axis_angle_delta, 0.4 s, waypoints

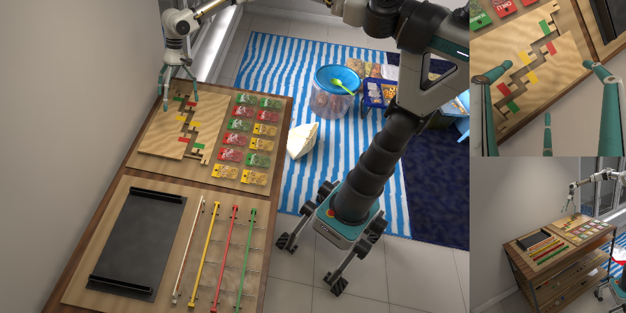R 438 -725 148, 29 18 -94, 84 -51 17, 167, tips 0 -90 200, 78 45 200, -78 45 200. Base. Camera 1006 80 1020, -47 -40 -79, -68 73 4

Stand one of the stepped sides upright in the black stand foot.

position: 1.7 -3.1 -6.4; rotation: -0.92 -0.07 -0.39 0.6; gripper: 16.7; thumb: 0.0 0.0 0.0; index: 0.0 0.0 0.0; middle: 0.0 0.0 0.0
base: 0.0 0.0 0.0
